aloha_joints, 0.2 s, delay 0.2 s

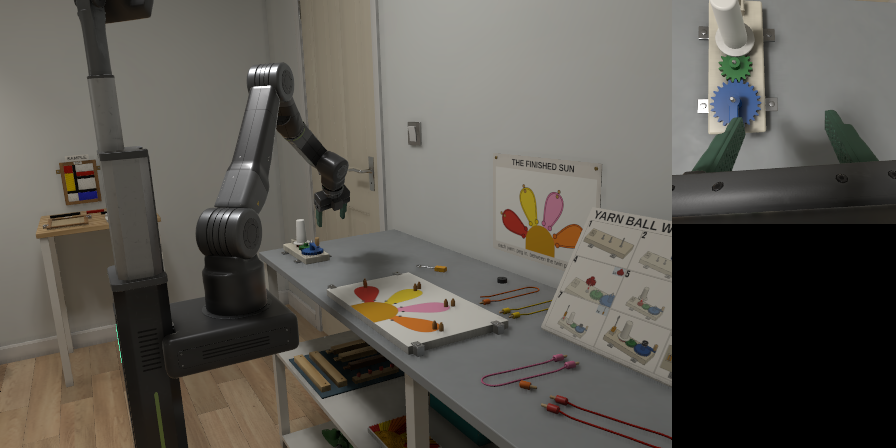R joints -44 45 76 29 34 109, 512 449 144, 13 51 -85, 99 3 17, 77. Torso joints 472. Base. Camera -235 -1289 551, 39 89 -22, 91 -41 -6
[-0.775, 0.788, 1.329, 0.512, 0.595, 1.906, 0.70, 0.472, 0.000, 0.000, 0.000]

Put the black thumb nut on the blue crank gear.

[-0.613, 0.792, 1.301, 0.441, 0.734, 1.607, 0.70, 0.472, 0.000, 0.000, 0.000]
